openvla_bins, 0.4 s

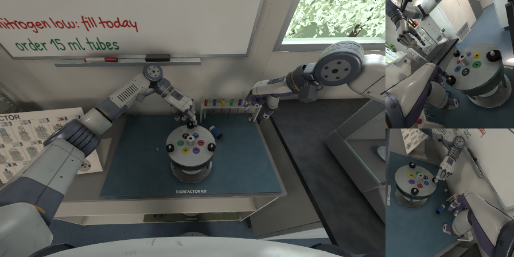R 205 -50 485, 0 64 77, -78 -49 40, 22, tips 15 21 124, 15 73 126, 6 44 74, -10 40 66, -21 39 60. L -26 -25 614, 23 71 66, -85 -20 50, 40, tips 15 -10 125, 13 -88 126, 7 -43 74, -10 -40 66, -22 -39 59. Base. Head 0 50. Camera 1434, 0 -64 -77

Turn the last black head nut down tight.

128 128 128 128 128 128 58 128 128 128 128 128 128 128 128 128 128 128 128 128 128 128 111 130 127 128 128 128 104 128 128 128 129 130 128 128 128 128 128 128 128 128 128 128 128 128 128 128 128
